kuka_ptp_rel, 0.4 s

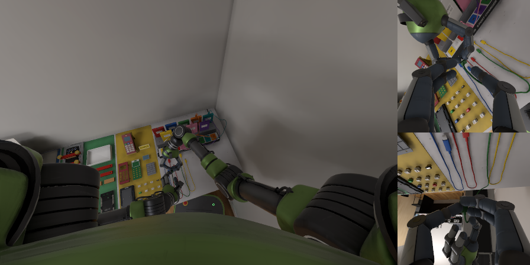R joints -41 19 63 60 -90 129, 289 166 121, -66 -3 -75, 19 -97 -12, 1, tips 0 -10 129, 12 3 129, -12 13 131. L joints -73 -52 131 -17 -54 119, 244 153 161, 77 15 -62, -36 -70 -61, 26, tips 0 22 145, 12 -21 147, -12 -21 147. Torso joints 816. Base. Head 3 62. Camera 96 6 953, 47 2 -88, 5 -100 0

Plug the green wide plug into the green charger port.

R: GRIP(0.0)
L: PTP_REL {A1 -0.38, A2 3.04, A3 -5.55, A4 -8.34, A5 1.29, A6 12.56}
L: GRIP(26.0)
